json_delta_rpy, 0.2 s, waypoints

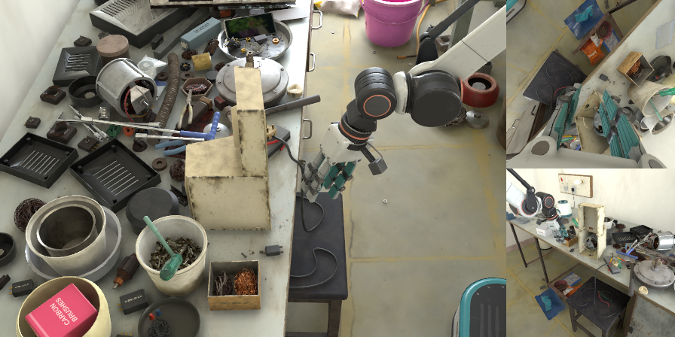R 647 149 176, 33 13 -93, 72 60 34, 44. Camera 526 963 1114, 21 -65 -73, -96 -26 -5

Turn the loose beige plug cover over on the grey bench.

{"arm": {"position": {"x": -2.3, "y": -45.9, "z": -5.3}, "rotation": {"roll": -1.7, "pitch": 1.6, "yaw": 8.9}}}
